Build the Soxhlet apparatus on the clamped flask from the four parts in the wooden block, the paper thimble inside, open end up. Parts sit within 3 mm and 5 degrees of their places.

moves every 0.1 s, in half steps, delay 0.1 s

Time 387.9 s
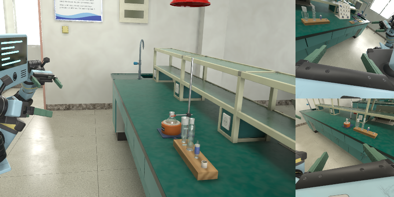C514 R410570470554538576584482449110e344610397 L377571592564538433433485427110e306610662

hold
R500496500 L500496500
R498488499e499490497 L498488499e509496495
R498478499e499480497 L498476499e511488492
R498468499e498468495 L498466499e509476491
R498460499e500458496 L500458500e509468491
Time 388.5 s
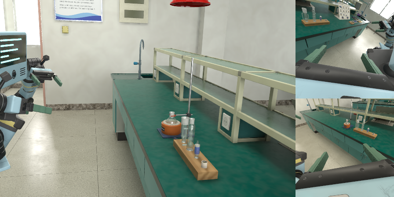C514 R409566469554537576584482449110e344605396 L377567591564538433433485427110e308607660

R500450500501500498500e503452495 L500450500501500498500e511460490
R500450500e504454495 L500452500e509460491
R500460500e503458495 L500458500e503464493
R500460500e500458496 L500460500e503464493
R500458500e502456496 L500458500e503462493
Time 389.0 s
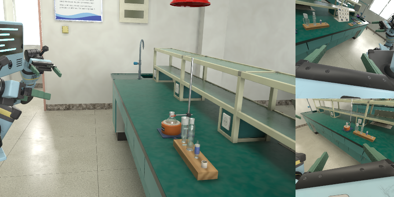C514 R409553469554537576584482449110e344593395 L377554591564538433433486427110e310596658

R500460500e502458496 L500460500e503464495
R500462500e502462496 L500462500e503466495
R500466500e502466496 L498466499e500468496
R500466500e502466496 L498466499e500466496
R500468500e502466496 L500468500e500468496
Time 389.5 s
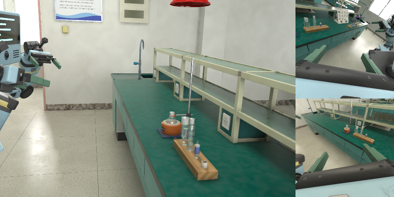C514 R409543469554537576584482449110e345583394 L377544591564538433433486427110e310587657

R500464500e502466496 L500466500e501468494
R500464500e500464496 L500464500e501466494
R498464499e500464496 L500462500e498464495
R498462499e500462496 L500462500e499462493
R500460500e500460496 L500460500e499462493
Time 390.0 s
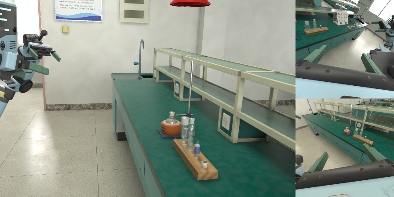C514 R409533469554537576584482449110e345573393 L377534591564538433433486427110e310578655

R500464500e498462495 L500462500e499464493
R500464500e499462493 L501464498e497466492
R500462500e499458493 L501462498e495462491
R500460500e497456492 L500460500e494462490
R502464501e495456491 L501466503e492466489
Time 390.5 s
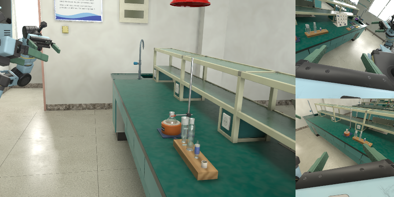C514 R409523469554537576584482449110e345561391 L377524591564538433433486427110e309568653

R504470502e492458489 L501474503e487470489
R504484502499500502500e493468492 L503486504e491484491
R503496504e497484496 L505498504499500502500e500498496
hold
R500498500
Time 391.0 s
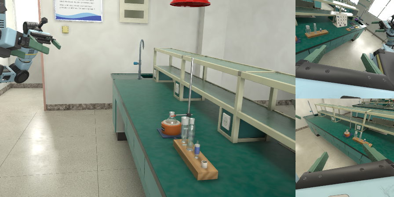C514 R410520470553538576584482449110e344554389 L378521592564538433433484427110e308565651

hold
L499498497
hold
B502502499
B507505497
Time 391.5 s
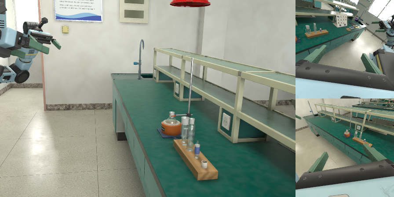C514 R410519470554537576584482449110e344554390 L378520592564538433433485427110e308564652

B512508494
B518512491
B523516488
B528520485
B533523483
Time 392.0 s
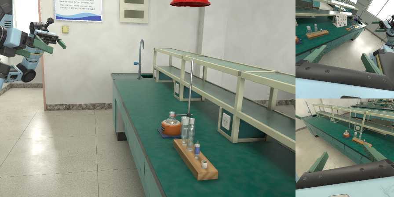C514 R412519477556537574582482446110e343554400 L385520600561539431430485430110e317564663

B537525481
B540527480
B544530478
B547532476
B550534474
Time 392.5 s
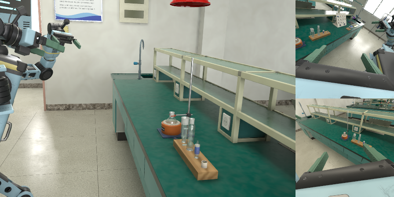C514 R417519492561537570578482440110e344554417 L399520617556539427426485435110e334564681

L501500503 B552536473
B554537473
R502500501 B555537473
B556537472
B555537472
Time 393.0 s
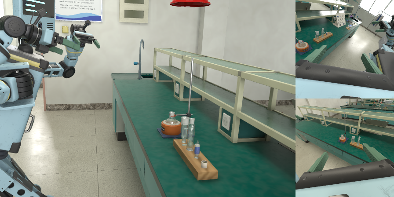C514 R427519513568537563572482433110e346554446 L421520639548538421419485443110e362564709

B555537472
B554536472
B553536473
B550534474
B548533476
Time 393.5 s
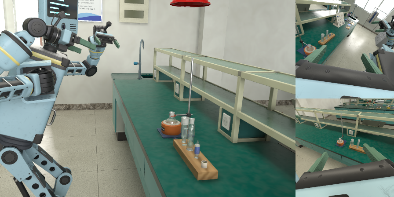C514 R441519535575537555564482425110e353554480 L449520661539538416413485452110e402564739

B545530477
B541528479
B537526481
B533523483
B529520485
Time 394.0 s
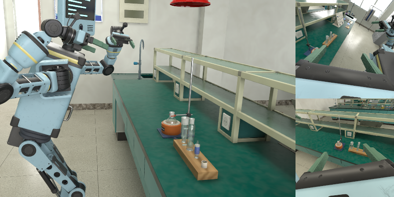C514 R451519549579537549558482420110e359554500 L469520674533538414410485459110e428564755

B524516488
B519513491
B513509493
B508506495
hold
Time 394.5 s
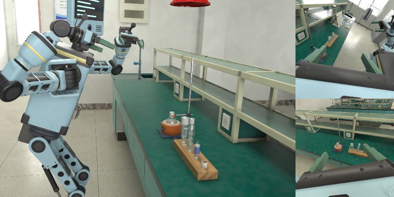C514 R456519554580538546555482419110e362554508 L478520678530538413409485462110e439564761

hold
hold
hold
hold
R502500501500500500460
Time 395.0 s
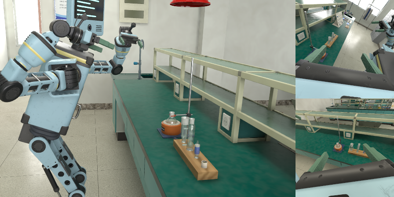C514 R455519554580537546555482418110e362554509 L477520678530538413409485462110e440564761

R506496501500498500460
R516490503499496502460
R540482508500490504460
R565476511502486505470
R585474512501482507500
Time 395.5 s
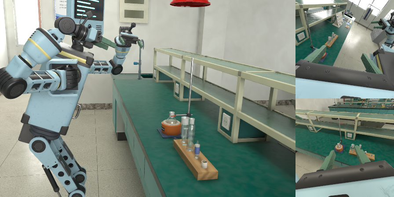C514 R461516555577539550560483421054e367551507 L477520678530538413409485462110e440564762

R597480511499480506500
R602494509499480506500
R601508506500482509500
R599522501500486509500
R598534500499488506500
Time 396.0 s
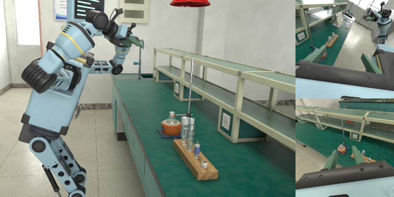C514 R490516558563546563574489434046e405544500 L478520678530538413409485462110e440564762

R592546498499488506500
R589556494499490506500
R588562493497492507500
R585564494497492507500e584552529
R580566490497494505500
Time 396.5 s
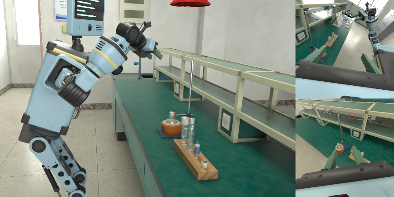C514 R514531557553551568581493442046e434559506 L478520678530538413409485462110e440564762

R575570483497498505500
R568580477497502507500
R565582471497504507500
R557584465497506505500
R549586462498508504500
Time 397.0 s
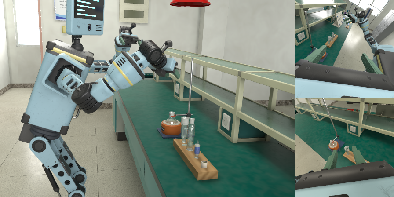C514 R531549551550555567582496443046e441564510 L478520678530538413409485462110e439564762

R542588454498512504500
R535590450497516505500
R526588446498518504500
R520590441498520504500
R513588440498520504500
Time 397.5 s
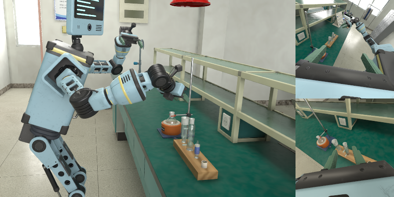C514 R541576536557558558573498431046e437569509 L478520678530538413409485462110e439564762

R510588438499522502500
R510588438499522502500e471496486
R508590437498522504500
R508590437500522504500
R510588438501522503500
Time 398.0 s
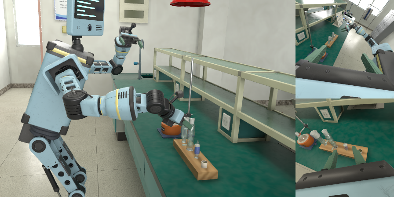C514 R543600519565560546558499418046e431571506 L477520678530538413409485462110e440564762

R509584444501520503500
R505572452499518502500
R504548469499512502500
R501524483499506502500
R501510494
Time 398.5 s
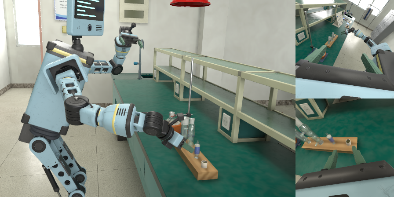C514 R544616509570561537547500412046e432576508 L478520678530538413409485462110e440564762

hold
R500500500500502500500
hold
hold
hold
R506506501
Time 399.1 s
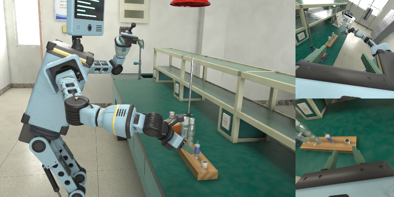C514 R544616508570562536546500411046e432576507 L477520678530538413409485462110e440564762

R516516503
R533538509
R550556515
R557558521
R555546524
